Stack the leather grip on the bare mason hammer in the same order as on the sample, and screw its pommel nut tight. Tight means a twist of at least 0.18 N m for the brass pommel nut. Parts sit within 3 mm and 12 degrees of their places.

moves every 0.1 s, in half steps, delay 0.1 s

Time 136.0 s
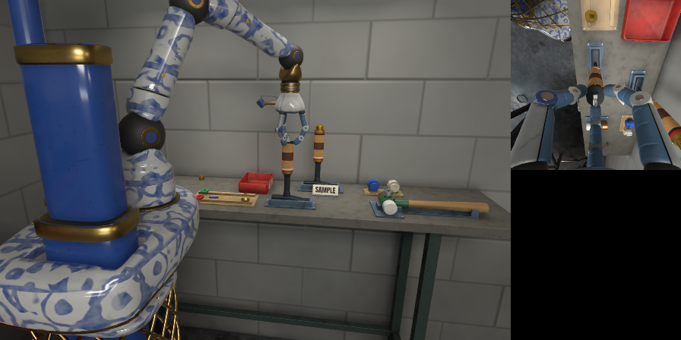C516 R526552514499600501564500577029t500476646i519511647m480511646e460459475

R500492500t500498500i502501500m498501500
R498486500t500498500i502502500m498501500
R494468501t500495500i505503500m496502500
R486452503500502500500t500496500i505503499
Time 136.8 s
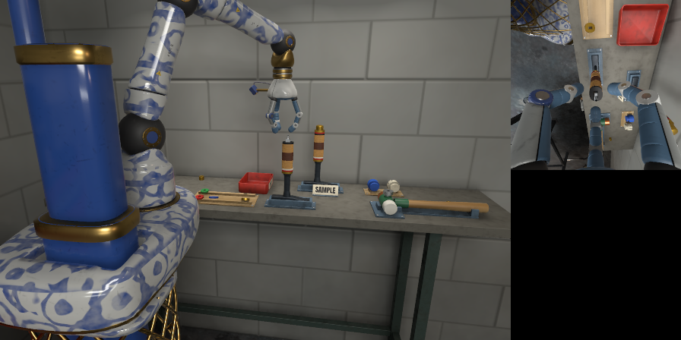C516 R516541515500600502572499570042t500471646i525515646m475514646e450455469

R430518509498538502500
R435524510498538502500
R434528508500538502500
R434530508500538502500
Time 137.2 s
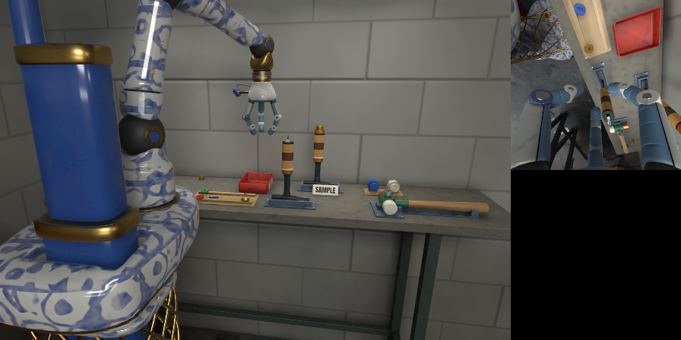C516 R501545517499600501589500547043t500471646i525515646m474514646e444453465

R436530508500538502500
R436534508500540500500
R438534508500538500500
R436534508500538502500
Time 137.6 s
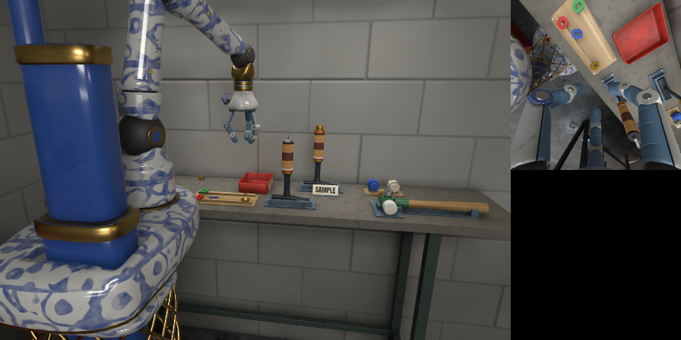C516 R486553518500600501598500518043t500471646i526515646m474514646e440452463

R438534508500538502500
R436534508500538502500
R436534508500538500500
R438536508500538500500
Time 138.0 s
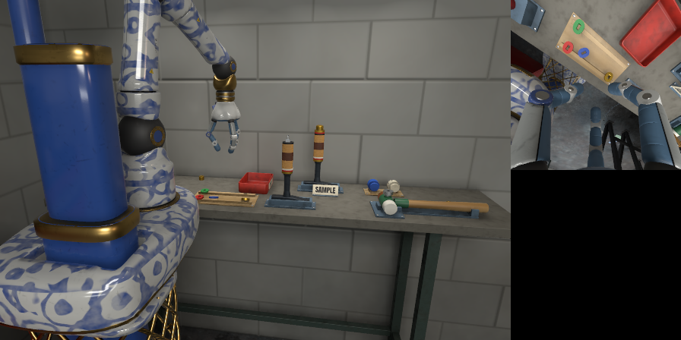C516 R472560520500600500599500489043t500471646i526515646m474514646e437452462

R441538509500538502500
R443542509500538502500
R448548506500538500500
R454554505502538500500
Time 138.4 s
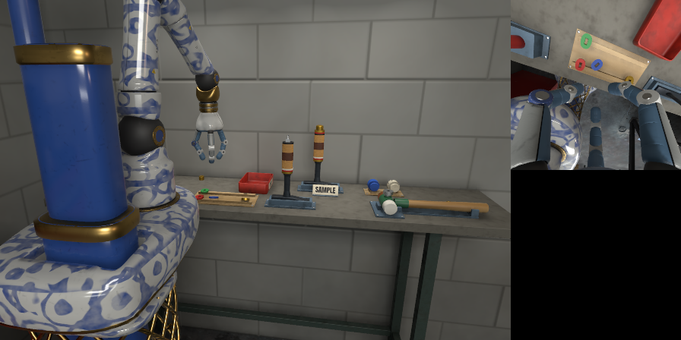C516 R459570521500600500592500461043t500471646i526515646m474514646e437452466

R464558505502536502500
R472560503500530502500
R480556504500520500500
R490544502500510500500
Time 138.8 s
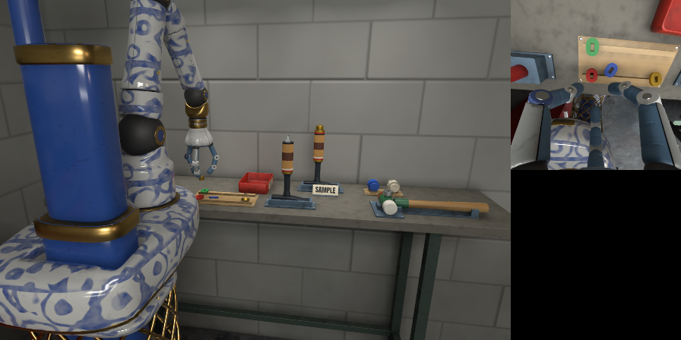C516 R452583522500600500579500439043t500471646i526515646m474514646e438455477

R496530499
R500520500
R500512500
R500506500
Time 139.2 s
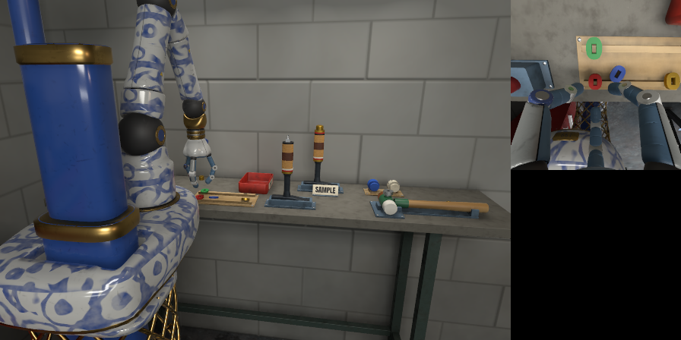C516 R451589522500600500578500437043t500471646i526515646m474514646e439457482

hold
hold
R500516498
R497536494500502500500
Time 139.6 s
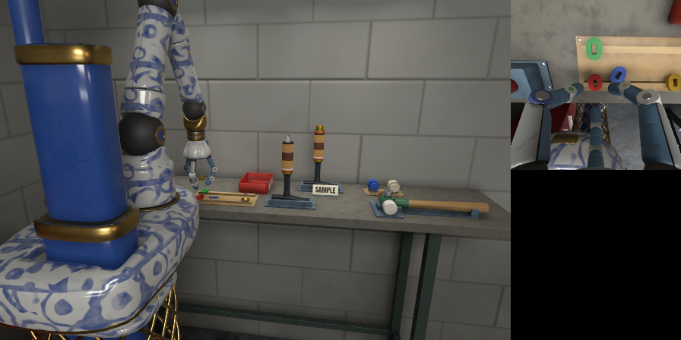C516 R451590522500600500578500437043t500471646i526515646m474514646e440458484

R497544494
R497544496
R498534498
R500520498
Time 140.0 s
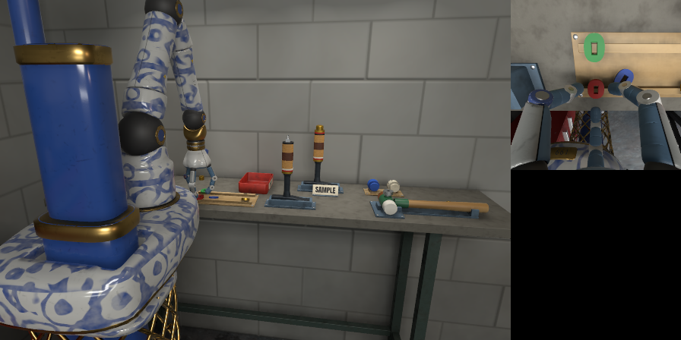C516 R450600521500600499577500436043t500471646i526515646m474514646e442462493

R500508498
hold
hold
hold
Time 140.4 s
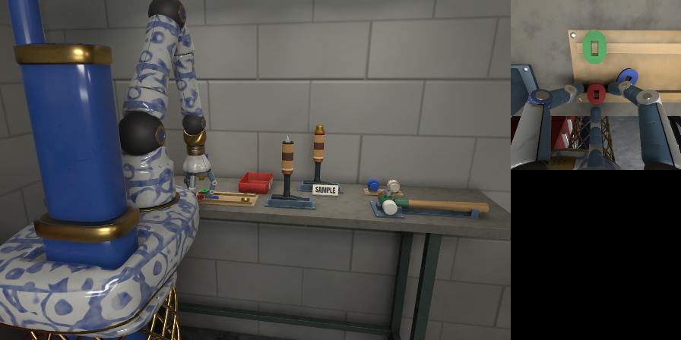C516 R450602521500600500577500436043t500471646i526515646m474514646e442463494

Rt500502500i498499500m502499500
Rt500505500i496498500m504498500
Rm504498500
Rt500505500i496498500m504498500
Rt500505500i496498500m504498500
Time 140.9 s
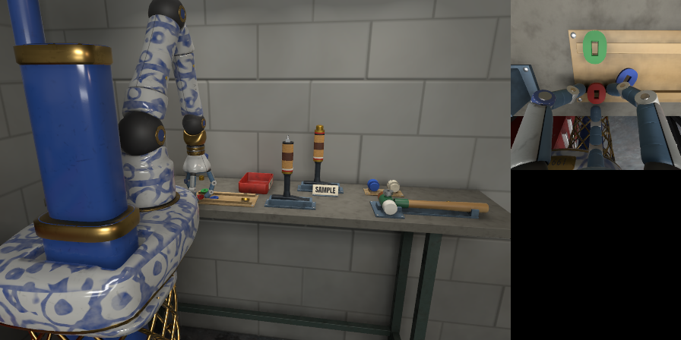C516 R450602521500600500577500436035t500475646i522513646m478513646e442463493

Rt500505500i496498500m504498500
Rt500499500i501500500m504498500
Rt500499500i501500500m504498500
Rm504498500
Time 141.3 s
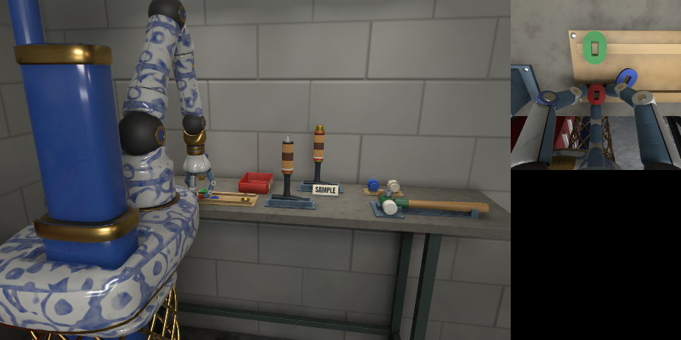C516 R450602521500600500577500436030t500477647i521513647m482510647e442463493

Rm505497500
Rm505497500
Rm505497500
Rt500502499i498499499m502499499
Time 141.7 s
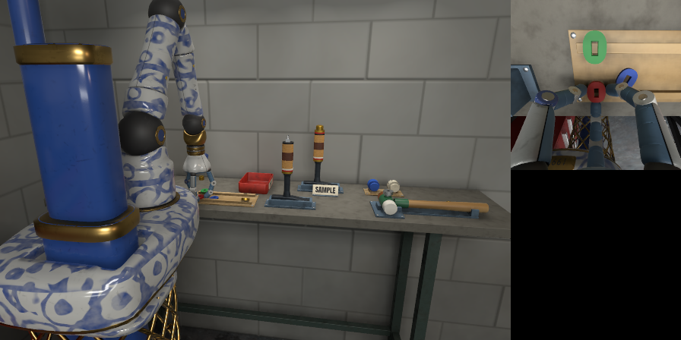C516 R450602521500600500577500436027t500476647i522513647m486508647e442463493

Rt500505498i494496498m505497497
Rt500506498i493496497
hold
hold
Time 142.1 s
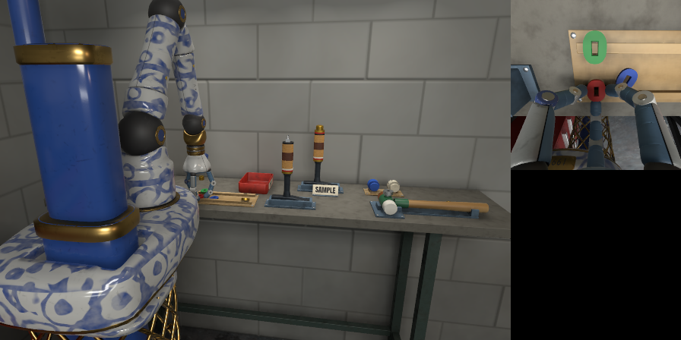C516 R450602521500600500577500436024t500478646i520512646m488507646e442463493

R500480500t500503499i496497499m502499499
R500458500500498500500
R504440499502490500500i497496499
R508428499500480500500i496496498
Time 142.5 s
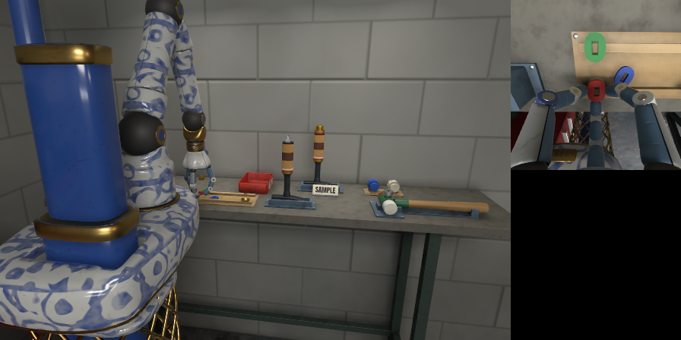C516 R450595521500600500578500438024t500478646i520513647m488507646e440458485

R518422497500472498500t500504499
R526424497500466498500i495495497m503498498
R536430497498464498500t500505498m504498498
R546436495497464496500
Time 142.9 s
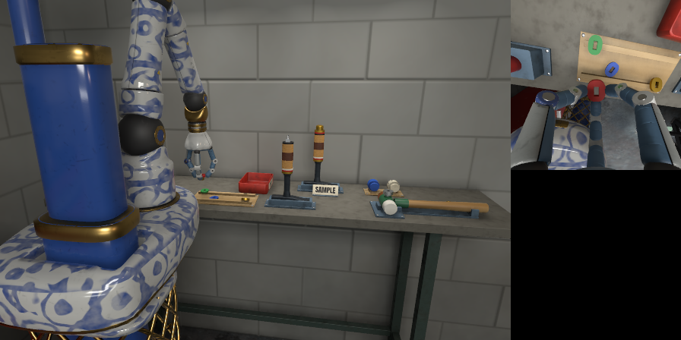C516 R455579521501600501590500457024t500478647i520512646m488507646e438453469

R554442494499464496500i495496498m503499499
R560448493500462498500
R566454494498462498500
R568458493497464496500
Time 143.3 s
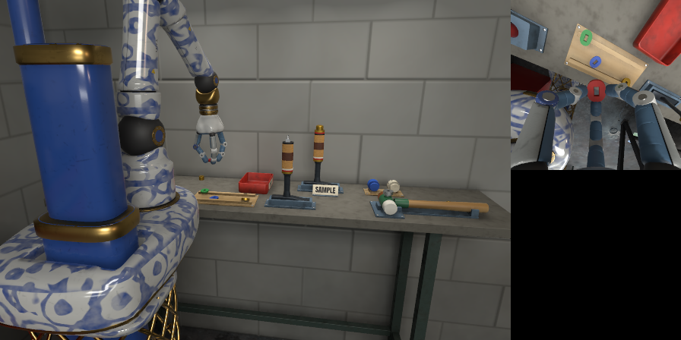C516 R467566519502600501599498484024t500478646i521512646m488507646e437452462

R568458493497464496500
R568458491497464496500
R570460493497462496500
R568460493497462496500
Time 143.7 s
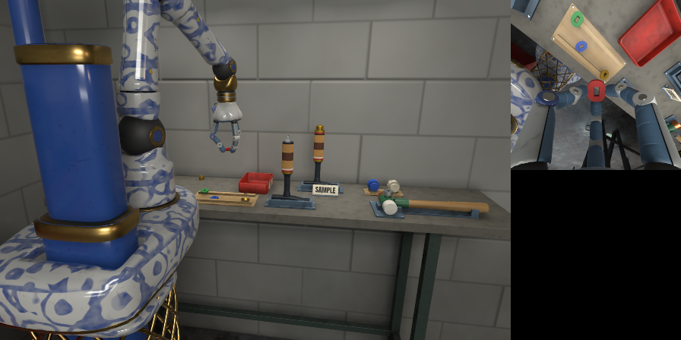C516 R482557518504600501599496512024t500478646i521512646m488507646e439452462

R568458493497464496500
R568458491497464496500
R568460491497462496500
R568460493497462496500
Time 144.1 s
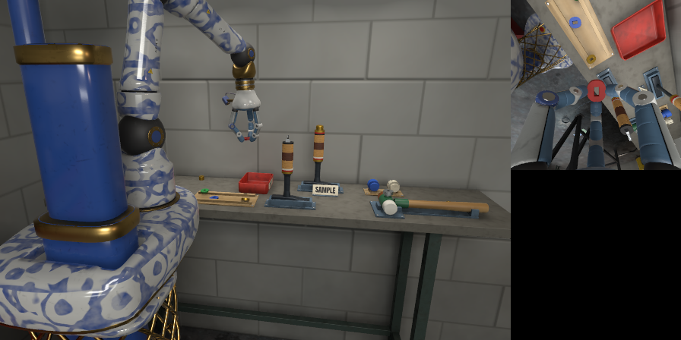C516 R498547516505600501592495540024t500478646i521512646m488507646e442452463

R570462493497464496500
R571466491497464496500
R573472490497464496500
R572478493497466496500
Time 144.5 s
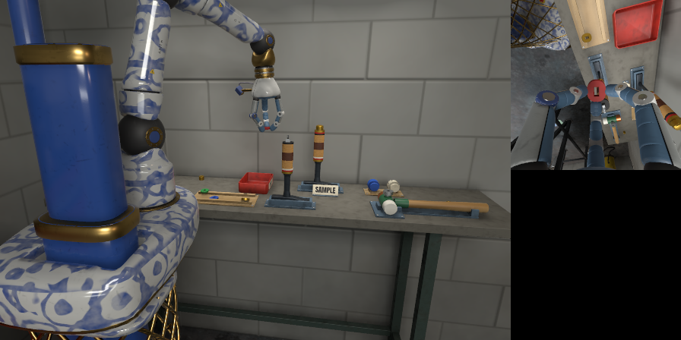C516 R513539515507600501577494564024t500478646i521512646m488507646e448454467

R562492494498476498500
R548504495498486498500
R530510496500492498500t500504499m501499499
R514512497t500503499i496496499
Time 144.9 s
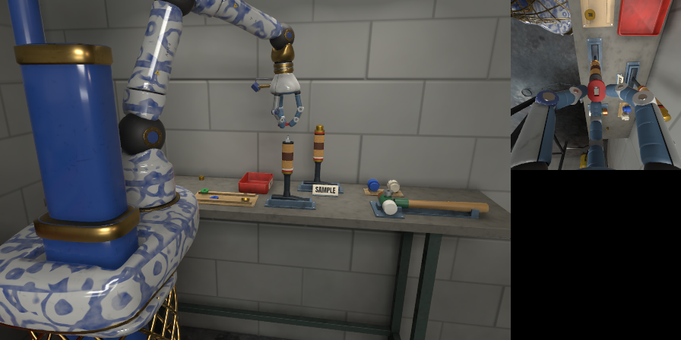C516 R526538513507600501565495576024t500478646i521512646m488507646e454456471

R506510499
R502508500i496496498m501499500
hold
R500502500
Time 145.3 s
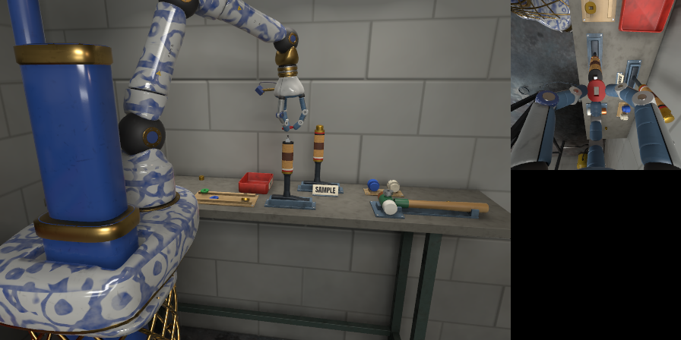C516 R527541513508600501565494576024t500478647i521512647m487507646e455457472

hold
hold
hold
R502508500500498510500
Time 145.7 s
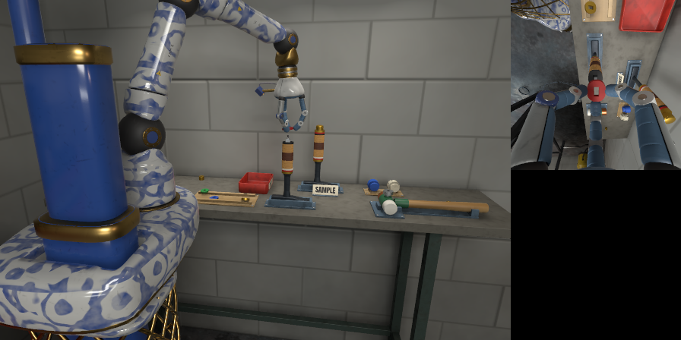C516 R527541513508600501565494576024t500478647i520512646m487507647e455457472

R504518501499498518500
R506522501499498514500e534516510
R504520499500498508500t500504498i495495498m502499499
R502516498501500504500
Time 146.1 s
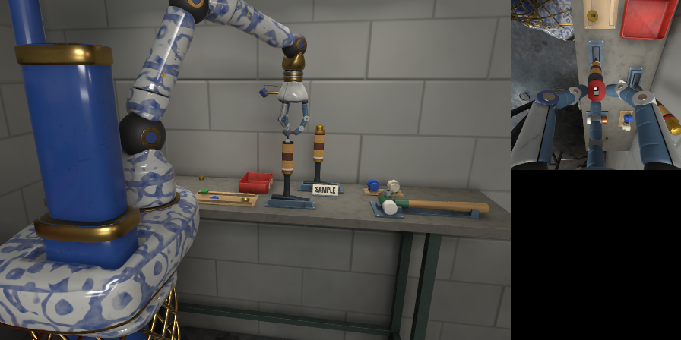C516 R528545513497600500564501577024t500478646i520512646m487507646e461460474

R500516500500500502500t500505498
R500516500
R500516500
R500516500m503499499
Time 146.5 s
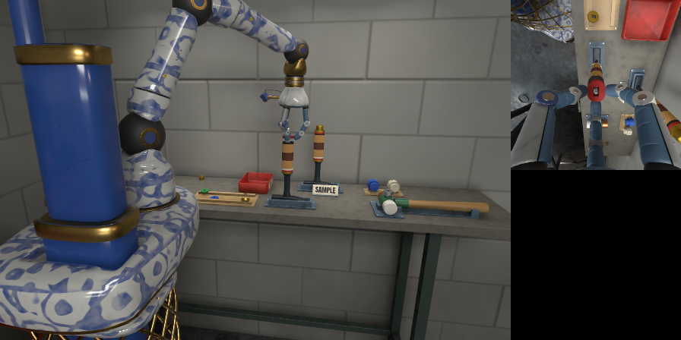C516 R528549513496600500564502577024t500478646i520512646m487507646e463460475

R500514500
R498508500
hold
R500500500
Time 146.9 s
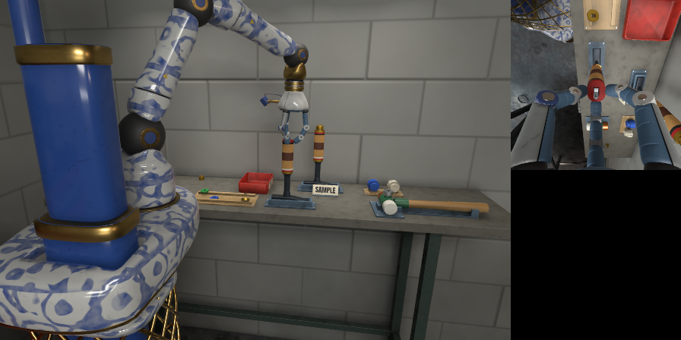C516 R527551513496600500564502577024t500478646i520512646m488507646e463461475

hold
Rt500503499i496496498m502499499
R500498500t500501500i499499500m501500500
R500496500t500499500i501500500m499500500
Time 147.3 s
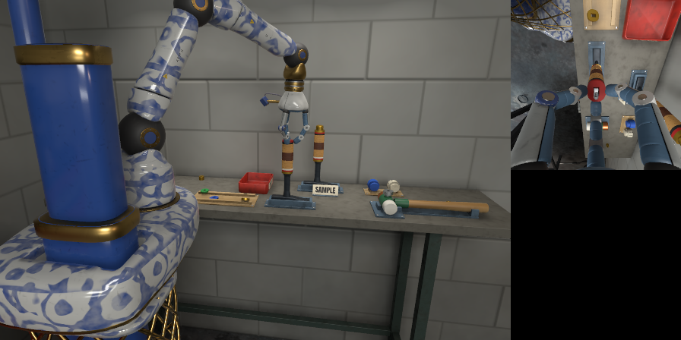C516 R528551513496600501564502577024t500478646i521512647m488507646e463461475

Rt500499500i501501500m499501500
R500496500t500498500i502501500m498501500
R500494500t500498500i502501500m497502500
R500486500t500494500i505502500m493504500
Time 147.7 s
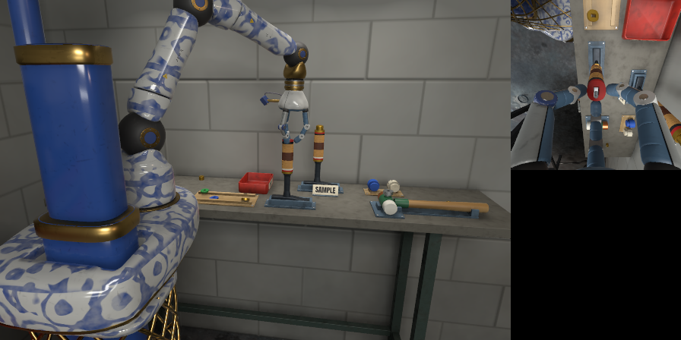C516 R528550513496600501564502577029t500475647i523514647m486508647e463461475

R500466500t500492500i506503500m487507500
R500448500t500495500i504502500
R500448498i501501500
R500458500
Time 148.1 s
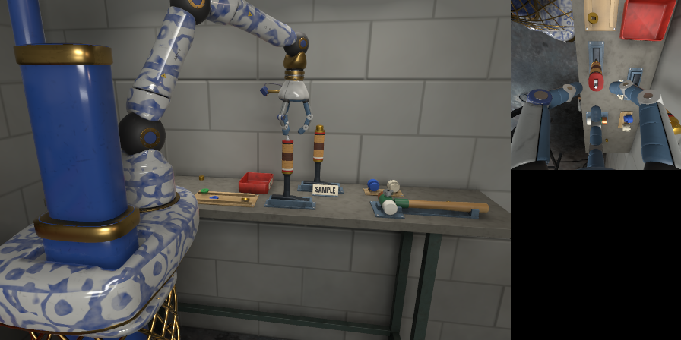C516 R528540513497600501564502577046t500469647i528516647m474515647e461459474

R500476500
hold
hold
hold
Rt500497501i502501501m497502501
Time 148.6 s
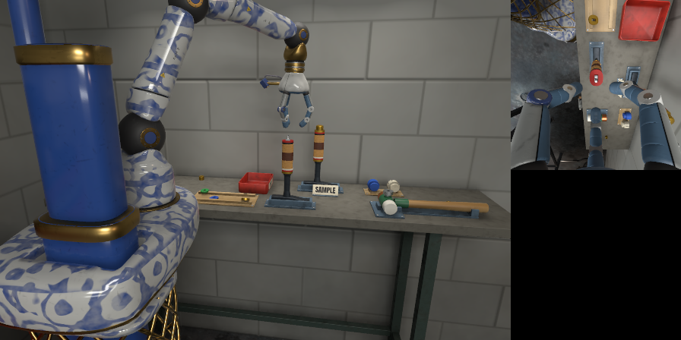C516 R528537513496600501564502577046t500469647i527516647m473515647e460459473

Rt500485504i513507504m487508504
Rt500468504i528516504m472516504
Rt500460500i537521499m463521500
Rt500467497i532518496m468518496
Rt500480496i519511495m481511495
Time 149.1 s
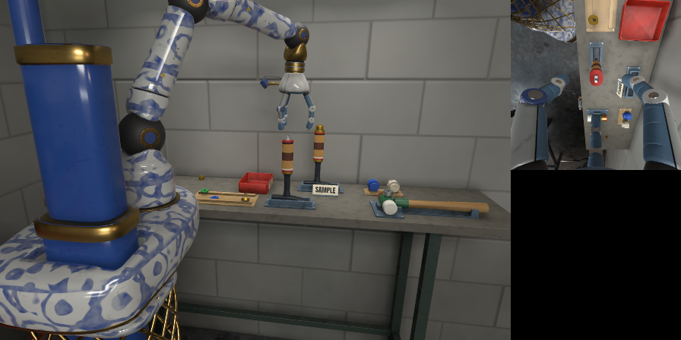C516 R528537513496600501564502577118t500432650i558533651m442533651e460459473

Rt500489497
Rt500495498
Rt500498499
R488500502498504500500t500512500i495497500m505497500
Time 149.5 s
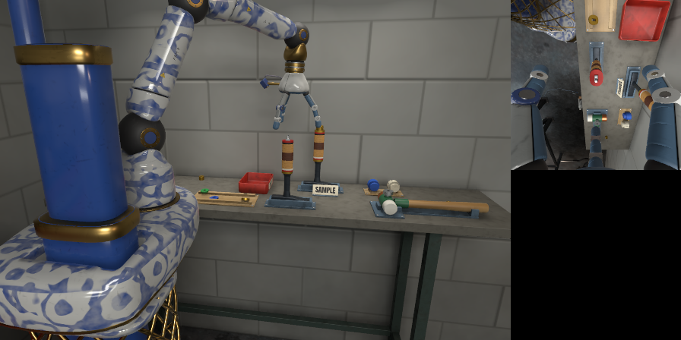C516 R528537513496600501564502577142t500417647i571541647m429541647e460459473

R469500508498510500500t500514500i490494500m510494500
R452500513496518501500t500512500i490494500m510494500
R442498515492528501500t500507500i491495500m510495500
R438500516490536500500t500506500i490495500m510495500
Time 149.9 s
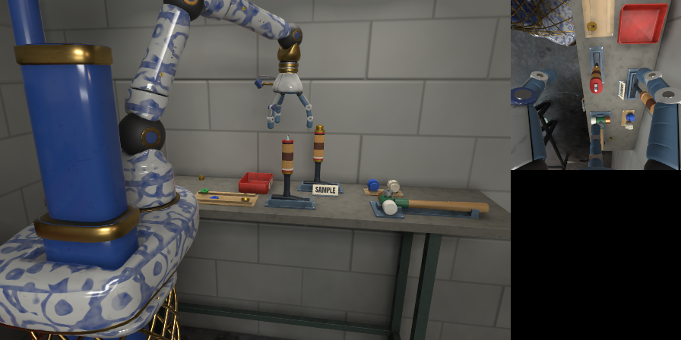C516 R520538515496600498572504570123t500431647i560535647m439535647e455457473

R438500516490538500500t500505500i490495500m510494500
R438502516490536500500t500505500i491495500m510494500
R438506516490536500500t500506500i491494500m510494500
R440516515489538498500t500507500i490494500m510494500
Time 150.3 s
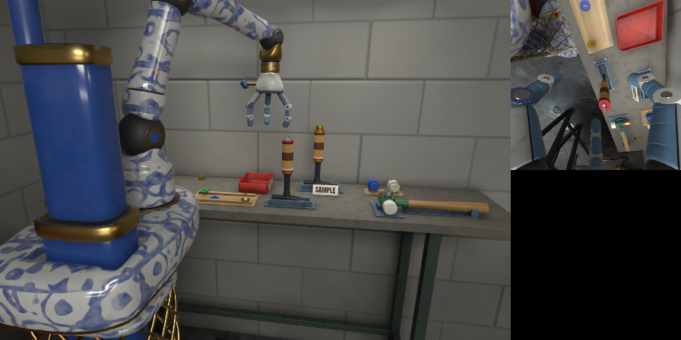C516 R506538518496599491588508546101t500438647i549529647m451528647e449455472

R444526515491538498500t500508500i490494500m510494499
R452536513491538498500t500508499i490494495m510494494
R459546512489536496500t500508500i490494491m510494490
R471556508489536496500t500508500i490494488m511494488
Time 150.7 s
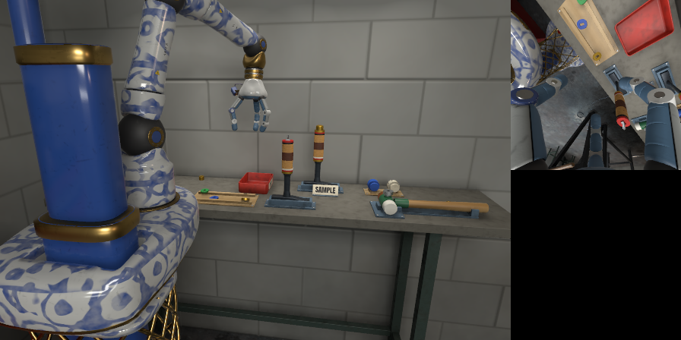C516 R494545521495599485598508518074t500448646i537521644m464520643e446455474

R483560505489536496500t500511496i490494490m509495491
R493562503489536494500t500512491i496498494m504498495
R496564503490536492500t500512488i497498497m502499498
R498562502490536492500t500511490i498499499
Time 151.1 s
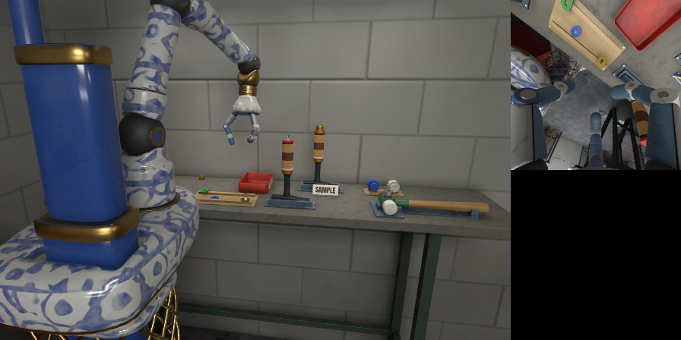C516 R491558522494597477599504490050t500462640i527515633m474515633e449459482

R500564500490536492500t500506499i496498499m503498499
R500566500490536490500t500496503i499500500m501500500
R500564500488536488500t500498499
R500564502488534488500t500502496
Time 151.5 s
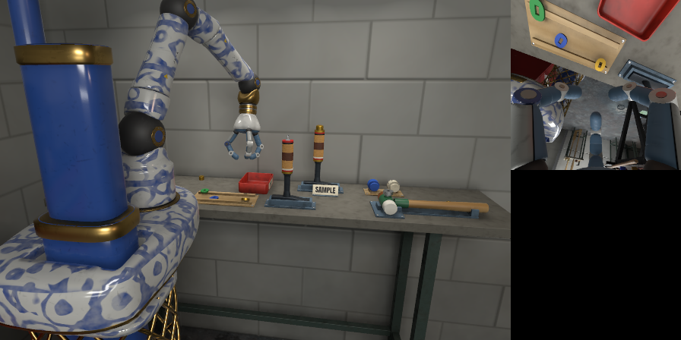C516 R490573521493595470593495462044t500466637i524514632m475514632e452465493

R500562502490532488500t500503497i500499500m500499500
R500558500492530489500i497498499m503498499
R500550500494522491500t500501499i500500501m499500500
R500538500495512495500t500500499i499500500m501500500
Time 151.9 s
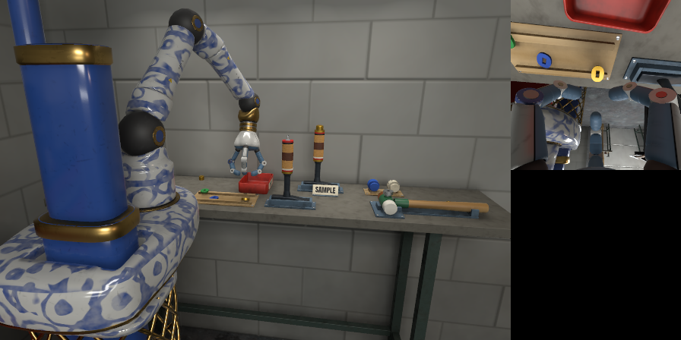C516 R490586522493593464580484442041t500469633i524513632m476514632e453472503

R500524500498506498500t500502498i498499499m503499499
R500514500t500499500i501500500m499500500
R500508500t500501500i498499499m502499499
R500504500i502501501m497501501
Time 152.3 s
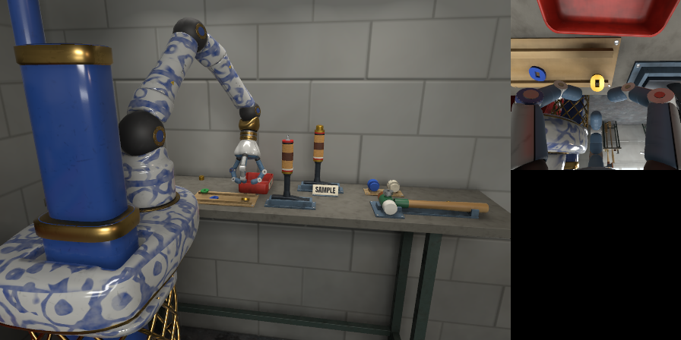C516 R490592522493592463577481439040t500470632i523513632m477513632e454475506

Rm498501501
hold
hold
R500516492
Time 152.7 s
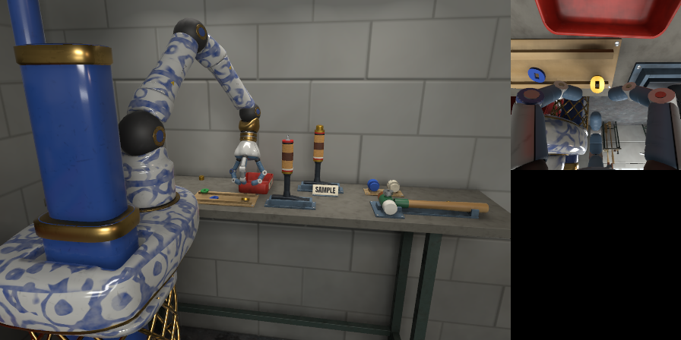C516 R490592522493593463577481439041t500470632i524514633m475514633e454475506

R499534482
R498544478
R498544478
R499534484
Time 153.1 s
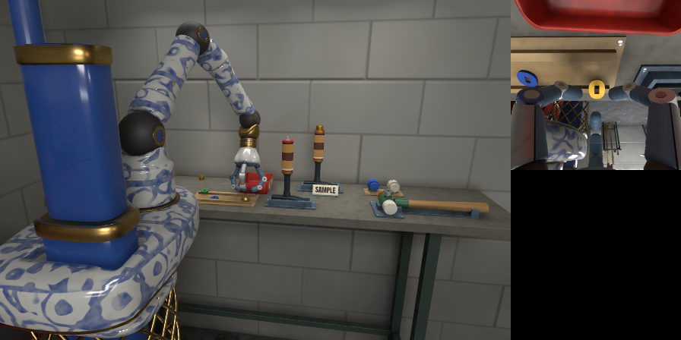C516 R490600518493592463577481439042t500470632i525514633m475514633e457478508

R499520492500498500500
R499508496
hold
hold
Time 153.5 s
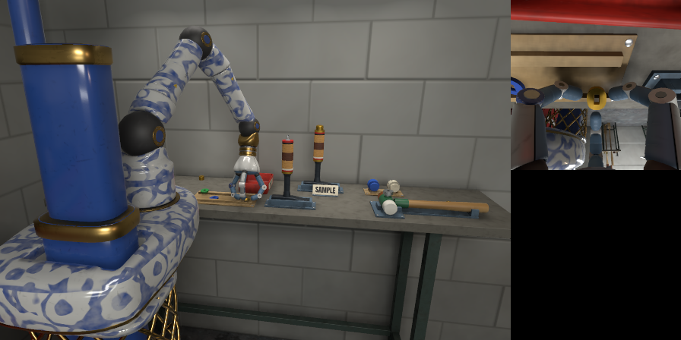C516 R490604516493592463578481440042t500470632i525514633m475514633e457479509

hold
R500502500
R500504498
R500506498
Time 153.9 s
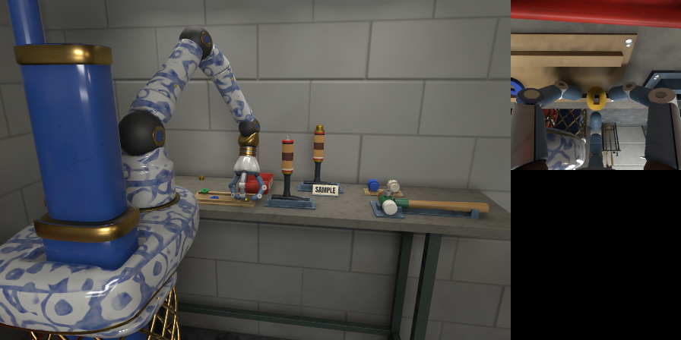C516 R490604516493592463578481440042t500470632i525514633m475514633e457480509

R500506498
R500504498
R500502498
R500500500
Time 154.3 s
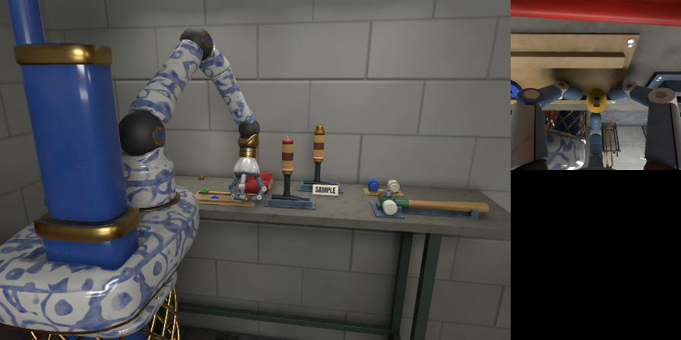C516 R490605516493593463578481440041t500471632i525514633m475514633e458480510

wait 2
Rt500500501
Ri501501500
hold
Rt500505500i496498500m504498500
hold
Rt500505500i496497500m504498500
Rt500503500i496497500m504498500
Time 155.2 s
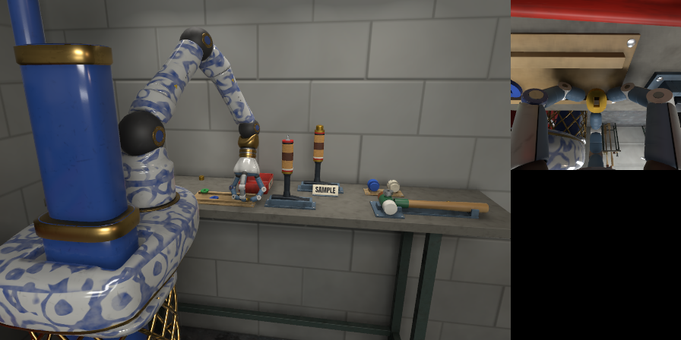C516 R490605516493593463578481440033t500476632i521513633m478512633e458480510

Rt500503500i496497500m504498500
Rt500503500i499500500m504497500
Rt500498500i501500500m504497500
Rt500500499i497498498m502499498
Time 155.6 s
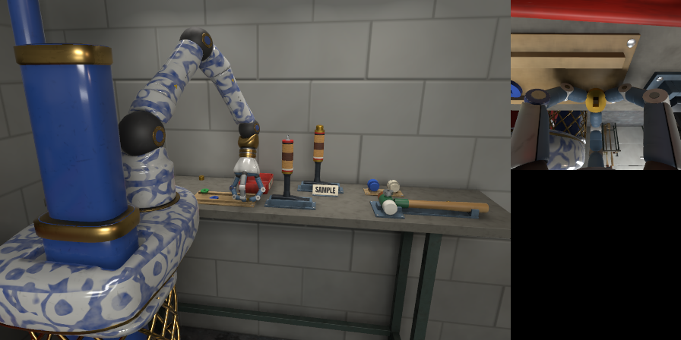C516 R490605516493593463578481440029t500477633i520512633m482510633e458480510

R500502498i495497498m502499498
Rt500503499
R500502498
hold
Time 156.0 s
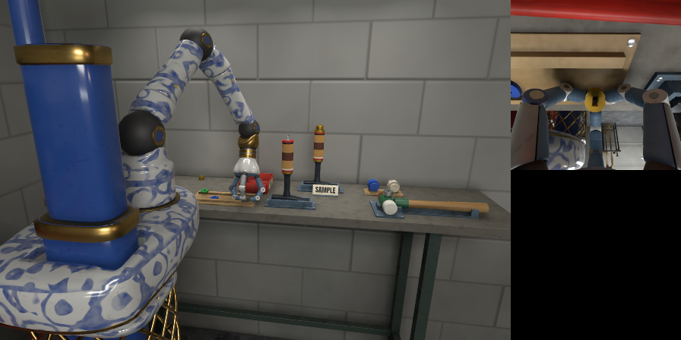C516 R490605516493593463578482440027t500477632i519511633m482510632e458480510

hold
Ri497497498m502499499
Ri497496498
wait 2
R500494500
R500484500
R500468500500498502500
R500454498500494502500
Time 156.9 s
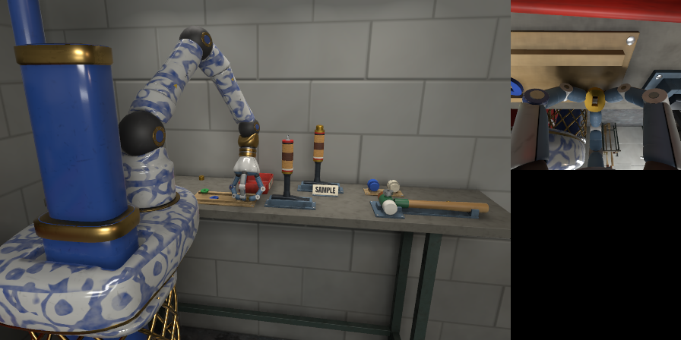C516 R490603516493593463578482440027t500477633i519511633m483510632e457478508

R500444498501482504500
R500436500501472508500t500503498
R500432500502466510500
R500434500502464510500
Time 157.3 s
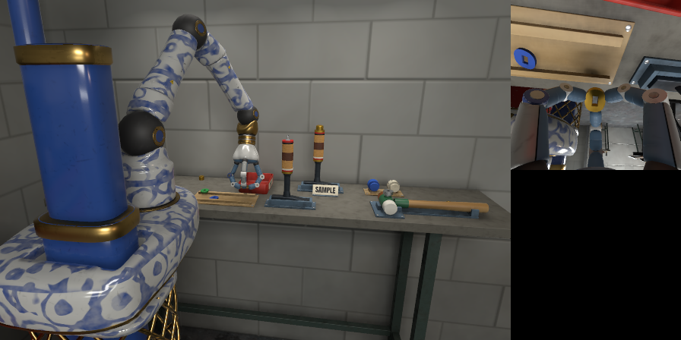C516 R490590515495593463587486453027t500477633i519511633m483510632e453469500

R500434500502462510500
R500434500504462509500
R500432500504464509500
R500432498504464509500
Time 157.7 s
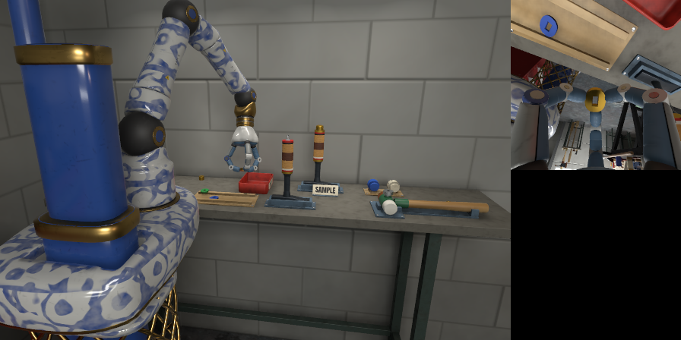C516 R490575516499594466598494480027t500477632i519511633m483510632e449462489

R502434500506464509500
R502434500508464509500
R502434498508464509500
R506434499506464509500
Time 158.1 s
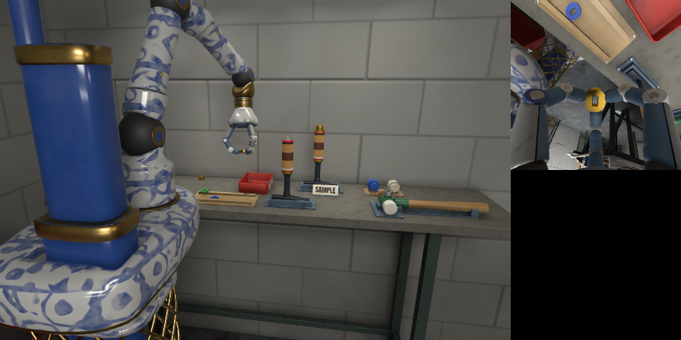C516 R490560515502596471600501508027t500477632i519511633m483510632e446456478

R514434499508464509500
R522438498510464508500
R532446496510464508500i496496498m501499500
R544454496510464508500
